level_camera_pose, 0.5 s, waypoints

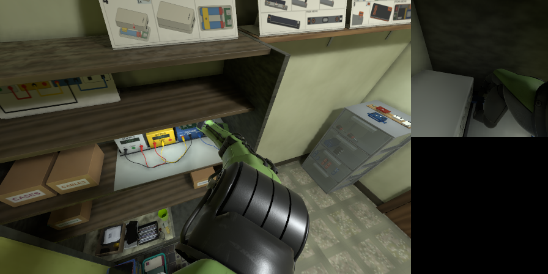R 93 670 716, -2 89 45, 99 -6 16, 4, tips 17 33 106, 21 59 109, 7 45 63, -10 43 56. Base. Head -63 45. Camera 1650, 0 71 71, 100 0 0
R523667429498589545599494516004t500500500i500500500m500500500r500500500 B500500500 E500500

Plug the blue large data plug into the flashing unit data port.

R523667430497589546599495516000t504515492i501484491
